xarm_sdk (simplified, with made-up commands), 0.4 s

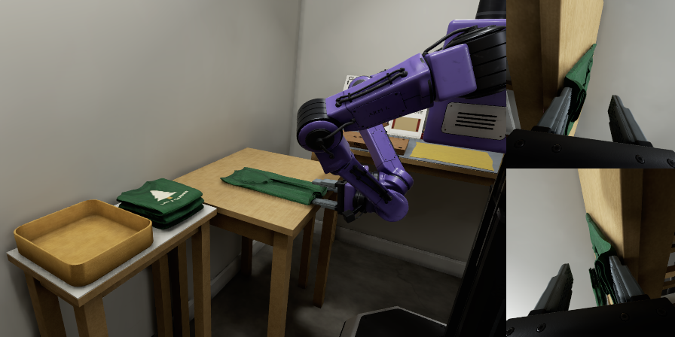R 377 -66 764, 98 15 -11, -11 0 -99, 54. L 376 61 764, 98 -13 -12, 12 0 99, 54. Base. Camera 127 920 1149, 46 -82 -34, -87 -50 4
right.set_servo_cartesian([377.0, -66.0, 764.0, -96.3, 1.1, -81.7])
right.set_gripper_position(486)
left.set_servo_cartesian([375.6, 60.9, 764.4, 96.7, 0.8, 82.3])
left.set_gripper_position(486)
base.move(0.0, 0.0, 0.0)

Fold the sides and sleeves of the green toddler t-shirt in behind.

right.set_servo_cartesian([376.5, -65.5, 762.7, -97.7, 1.2, -81.7])
right.set_gripper_position(432)
left.set_servo_cartesian([375.8, 60.9, 762.5, 98.0, 1.0, 82.3])
left.set_gripper_position(431)
base.move(0.1, 0.0, 0.0)
